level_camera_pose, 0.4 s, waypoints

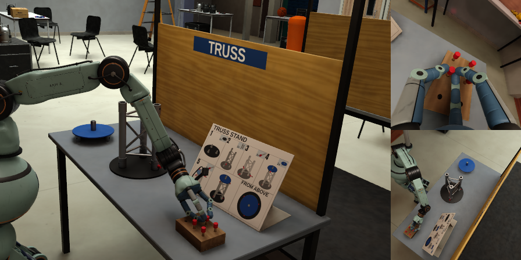R 67 697 1157, 50 49 -71, -82 1 -57, 9, tips 0 -23 147, 7 3 148, -6 3 148. Base. Camera 1484, 2 33 94, 100 -6 0
R517674539550549429418501443009t500500500i500500500m500500500 B500500500

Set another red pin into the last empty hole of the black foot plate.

R517673539550549429418501443012t500515492i479489485m521489485
